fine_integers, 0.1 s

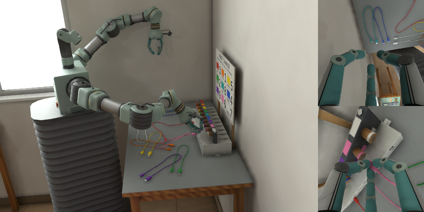R 592 -391 110, 57 -21 -79, -75 26 -61, 8, tips 0 -10 144, 11 6 144, -11 6 144. L 599 176 407, 0 0 -100, 0 -100 0, 30, tips 0 23 147, 20 -11 147, -20 -11 147. Camera -118 -1737 902, 32 86 -39, 93 -37 -7
59246,-39098,11017,-15390,21805,-7496,787,0,-1039,14361,1110,617,14406,-1125,594,14399,59936,17621,40693,-31400,-9,28,2960,0,2279,14687,1964,-1131,14674,-1987,-1149,14661

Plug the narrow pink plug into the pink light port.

60303,-39296,11272,-15548,21853,-7279,635,0,-1081,14396,-1089,319,13110,1074,392,13196,59954,17627,40691,-31400,-9,31,3052,0,2302,14654,2015,-1176,14672,-2013,-1177,14673
